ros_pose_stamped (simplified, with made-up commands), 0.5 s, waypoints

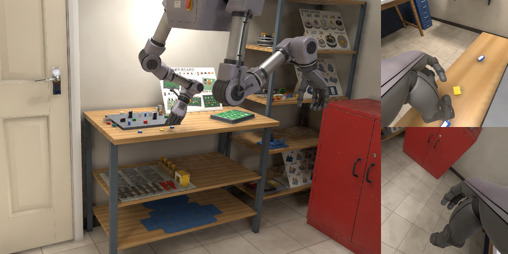R 313 -288 283, -21 -5 -98, 98 0 -21, 60, tips 15 9 125, 24 84 126, 5 84 125, -14 85 122, -36 84 110. L 92 427 39, -32 34 -88, 53 84 13, 15, tips 16 -26 108, 23 -68 110, 5 -44 75, -11 -40 66, -27 -37 60. Base. Camera -774 -1264 564, 49 83 -27, 87 -50 6
right_pose: {position: {x: 0.3130, y: -0.2876, z: 0.2833}, orientation: {x: -0.701, y: -0.704, z: 0.093, w: 0.055}}
right_gripper: {position: 0.0600}
right_thumb: {thumb_x: 0.0153, thumb_y: 0.0092, thumb_z: 0.1246}
right_index: {index_x: 0.0239, index_y: 0.0842, index_z: 0.1257}
right_middle: {middle_x: 0.0050, middle_y: 0.0842, middle_z: 0.1253}
right_ring: {ring_x: -0.0142, ring_y: 0.0848, ring_z: 0.1217}
right_little: {little_x: -0.0359, little_y: 0.0844, little_z: 0.1095}
left_pose: {position: {x: 0.0916, y: 0.4266, z: 0.0394}, orientation: {x: -0.255, y: -0.936, z: -0.127, w: 0.206}}
left_gripper: {position: 0.0149}
left_thumb: {thumb_x: 0.0158, thumb_y: -0.0257, thumb_z: 0.1081}
left_index: {index_x: 0.0228, index_y: -0.0676, index_z: 0.1098}
left_middle: {middle_x: 0.0050, middle_y: -0.0436, middle_z: 0.0746}
left_ring: {ring_x: -0.0113, ring_y: -0.0400, ring_z: 0.0658}
left_little: {little_x: -0.0270, little_y: -0.0373, little_z: 0.0599}
base: {forward: 0.0000, left: 0.0000, turn_left: 0.000}

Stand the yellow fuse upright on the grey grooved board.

right_pose: {position: {x: 0.3133, y: -0.2868, z: 0.2834}, orientation: {x: -0.701, y: -0.705, z: 0.092, w: 0.055}}
right_gripper: {position: 0.0602}
right_thumb: {thumb_x: 0.0154, thumb_y: 0.0088, thumb_z: 0.1245}
right_index: {index_x: 0.0240, index_y: 0.0844, index_z: 0.1257}
right_middle: {middle_x: 0.0050, middle_y: 0.0837, middle_z: 0.1253}
right_ring: {ring_x: -0.0146, ring_y: 0.0855, ring_z: 0.1217}
right_little: {little_x: -0.0358, little_y: 0.0843, little_z: 0.1097}
left_pose: {position: {x: 0.0939, y: 0.4188, z: 0.0281}, orientation: {x: -0.275, y: -0.936, z: -0.100, w: 0.194}}
left_thumb: {thumb_x: 0.0158, thumb_y: -0.0260, thumb_z: 0.1076}
left_index: {index_x: 0.0230, index_y: -0.0671, index_z: 0.1092}
left_middle: {middle_x: 0.0050, middle_y: -0.0431, middle_z: 0.0740}
left_ring: {ring_x: -0.0113, ring_y: -0.0404, ring_z: 0.0661}
left_little: {little_x: -0.0270, little_y: -0.0376, little_z: 0.0592}
base: {forward: 0.0001, left: 0.0000, turn_left: 0.000}
